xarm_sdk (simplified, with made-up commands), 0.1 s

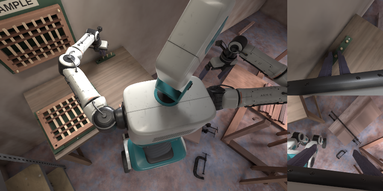R 225 -370 1039, 0 0 -100, 0 -100 0, 128. L 688 224 866, 32 -12 -94, -35 -94 0, 18. Base. Camera -162 194 1729, 45 -19 -87, -24 -97 9
right.set_servo_cartesian([225.1, -369.8, 1038.6, 180.0, -0.1, 0.0])
right.set_gripper_position(850)
left.set_servo_cartesian([688.3, 224.3, 865.8, 180.0, -20.1, -20.4])
left.set_gripper_position(120)
base.move(0.0, 0.0, 0.0)

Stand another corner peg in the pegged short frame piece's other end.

left.set_servo_cartesian([688.1, 224.5, 854.0, 180.0, -20.1, -20.4])
